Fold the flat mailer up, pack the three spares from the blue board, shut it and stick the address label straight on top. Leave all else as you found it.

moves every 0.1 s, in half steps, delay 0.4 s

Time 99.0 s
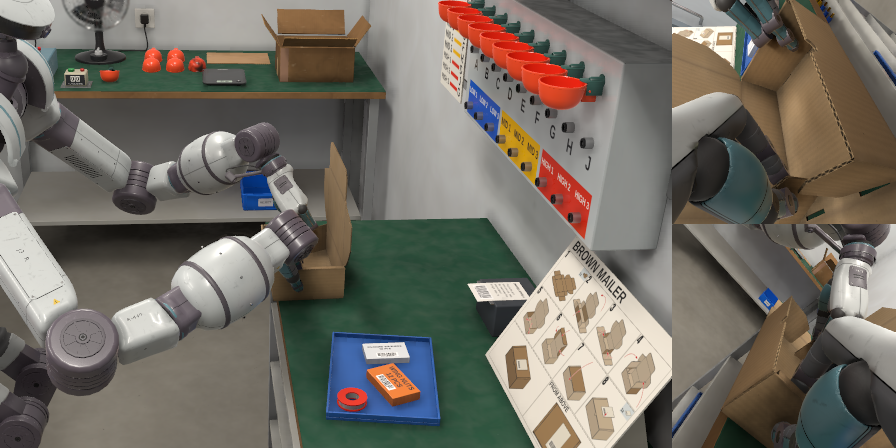C524 R491730675522593528482476595000t519544650i525567654m509556579e409706561 L497726730545587520460500592000t522449653i526432655m509445579e381729797

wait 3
R501530502t502509498i502487495 Lt501486495i501514495
R500518500t500501500i500499500 Lt499500500i500501500
R500510500t500499500i500500499 Lt500501500i500499500
R501502502t501499500i500500499
R501500502t501499500 Lt501500500i501500500
R501498502t501499500i500499500 Lt500501500i500499500
R500496500t500495500i499504500m500500501 Lt500505499i500496499m500500501
R500496500t501487502i498514500m500500502 Lt500511500i498491499m500501507
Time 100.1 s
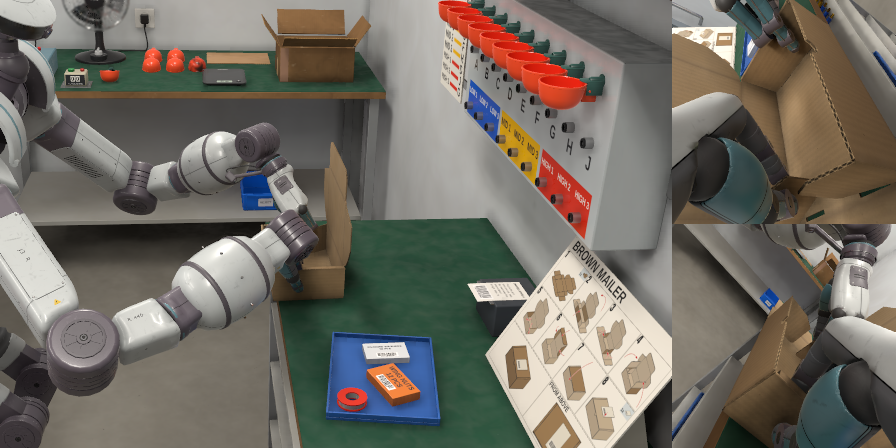C524 R491730674521594527482476595000t518543650i525569654m509556578e409706561 L497726730545587519460500592000t521451653i525430655m509445579e381729797

R500492500t502486503i498517500m499498508 Lt500514500i498489499
R498490501t502492503i499511501m500496508 Lt500513500i498489500m500500507
R500492500i499503501m500499508 Lt500509500i499493500m500500507
Rt501502500i500499500m500501505 Lm500500507
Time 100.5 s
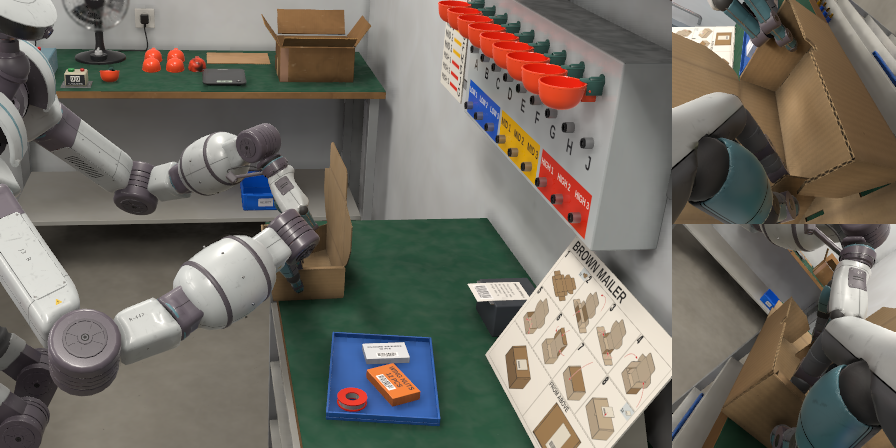C524 R491729675521594527481476595002t519541650i524570654m509556579e409705561 L497727730545587519460500592000t521453653i525429655m509445579e381729797

R500500500t501502500i500499500m499502505 Lm500501504
Rt500503500m499500503 Li499499500m500500502
Rm500500502
Rt500501500m500500501
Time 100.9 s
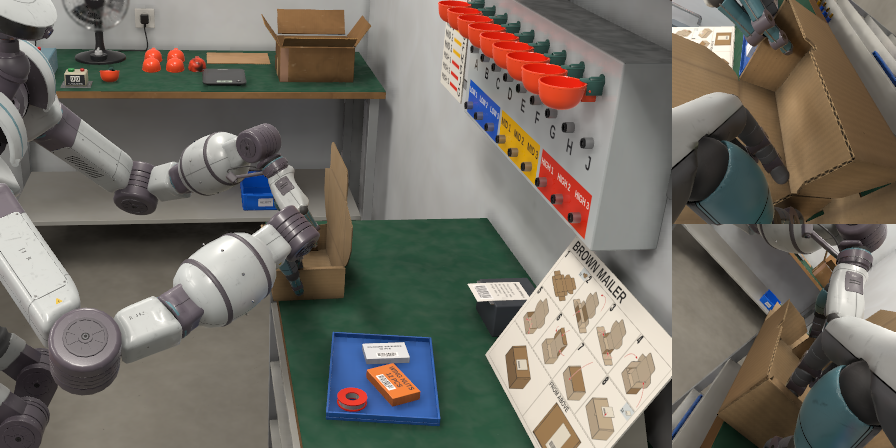C524 R491728675521594527481476595020t521529653i523585655m509553588e409705561 L497727730545587519460500592017t521468653i523416654m509446588e381729797

L497500499
hold
hold
L500500500
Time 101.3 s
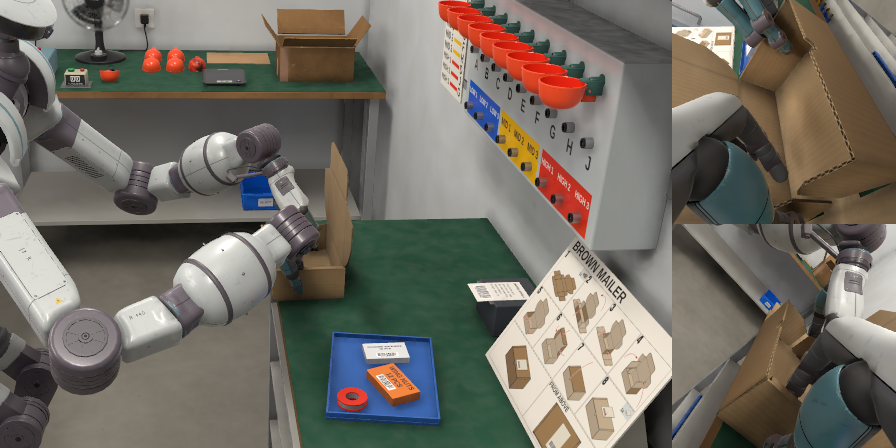C524 R491727675521594527481476595017t521532653i523585655m509554592e409705561 L497727730545587519460500592020t521470653i522414654m509446592e381729797

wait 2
R501480502492500498500 L494480499t500504500i499496500
R502460503483500497500 L492460498t500507500i499493500
R502446506478500496500 L490450499
R499452510479500497500 L489452502
